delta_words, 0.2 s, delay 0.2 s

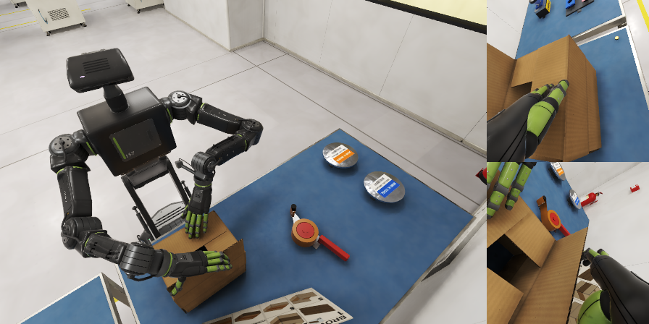R -146 776 235, 21 93 -30, 86 -3 52, 96, tips 15 -36 106, 21 130 107, 4 130 108, -12 131 105, -31 125 83. L -178 838 502, 14 97 18, 39 -23 89, 30, tips 56 -104 74, 26 -142 98, 5 -155 99, -18 -144 98, -39 -121 88. Base. Camera 1851, -2 75 66, 100 3 0

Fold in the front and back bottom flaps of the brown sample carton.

R left 29 down 36 away 41 tipaway 9 tipleft 7t500500501i500499501m500500500r500500499l499500500 L right 1 down 11 away 6 tipaway 5 tipright 1 close 15t500500500i500498499m501520519r500500500l499498497 B500500500
